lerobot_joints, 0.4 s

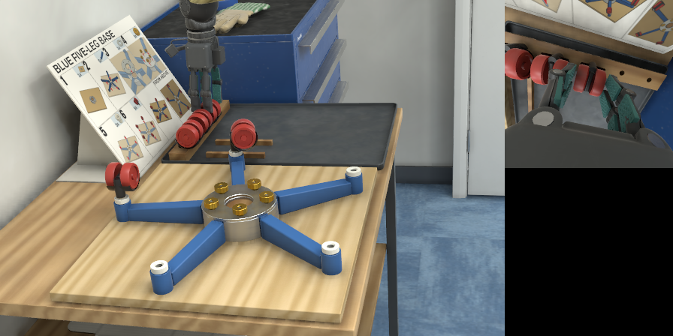R joints 116 7 -27 68 29 -50 151, 895 -531 92, 5 -1 -100, -14 -99 1, 54. Torso joints 624. Base. Camera 481 1058 657, 18 -89 -42, -98 -15 -10
{"j1.pos": 115.8, "j2.pos": 7.2, "j3.pos": -27.4, "j4.pos": 67.8, "j5.pos": 28.8, "j6.pos": -50.1, "j7.pos": 151.2, "grip.pos": 48, "t1.pos": 624.2, "forward.pos": 0.0, "left.pos": 0.0, "turn_left.pos": 0.0}

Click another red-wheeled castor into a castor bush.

{"j1.pos": 114.0, "j2.pos": 7.6, "j3.pos": -27.0, "j4.pos": 66.8, "j5.pos": 29.2, "j6.pos": -49.3, "j7.pos": 151.2, "grip.pos": 48, "t1.pos": 624.0, "forward.pos": 0.0, "left.pos": 0.0, "turn_left.pos": 0.0}
